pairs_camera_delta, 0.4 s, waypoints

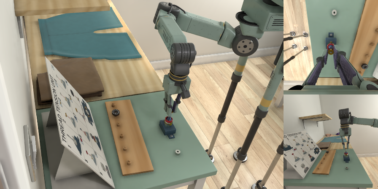R 112 53 1177, -9 77 63, -94 15 -32, 16. Camera 885, 9 -77 -63

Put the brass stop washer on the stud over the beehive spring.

position x=-2 y=+15 z=+12 grip=-5
